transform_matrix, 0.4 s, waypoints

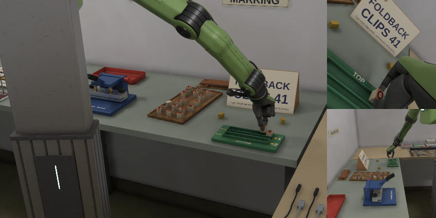R 78 -684 60, -8 -12 -99, 92 -39 -3, 8, tips 15 31 124, 15 63 125, 6 45 62, -10 43 56. Base. Camera -1445 -498 813, 91 10 -41, 8 -99 -6
matrix: 0.386 0.919 -0.084 0.078 0.911 -0.394 -0.124 -0.684 -0.147 -0.029 -0.989 0.060; gripper: 0.008; thumb: 0.015 0.031 0.124; index: 0.015 0.063 0.125; middle: 0.006 0.045 0.062; ring: -0.010 0.043 0.056
base: 0.000 0.000 0.000

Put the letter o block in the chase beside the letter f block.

matrix: 0.396 0.916 -0.066 0.078 0.903 -0.401 -0.156 -0.683 -0.169 0.002 -0.986 0.046; gripper: 0.000; thumb: 0.016 0.041 0.121; index: 0.016 0.054 0.123; ring: -0.010 0.043 0.055
